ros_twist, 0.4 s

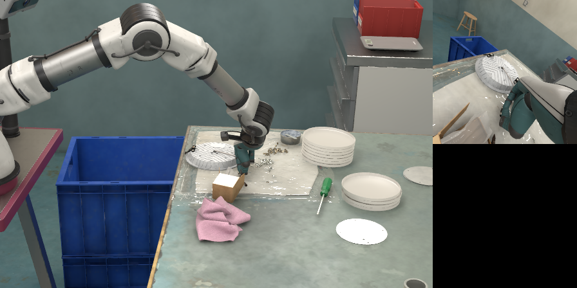R 873 200 4, 0 0 -100, -19 98 0, 0, tips 17 40 106, 20 50 107, 7 44 66, -10 42 59. Camera 893 -1575 869, -5 91 -40, 100 6 2

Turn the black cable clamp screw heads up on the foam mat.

twist: {linear: {x: 0.013, y: 0.005, z: 0.015}, angular: {x: 0.00, y: 0.00, z: 0.00}}
gripper: {position: 0.000}
thumb: {thumb_x: -0.002, thumb_y: -0.009, thumb_z: 0.008}
index: {index_x: -0.002, index_y: 0.009, index_z: 0.007}
middle: {middle_x: 0.000, middle_y: 0.003, middle_z: -0.003}
ring: {ring_x: 0.000, ring_y: 0.003, ring_z: -0.005}
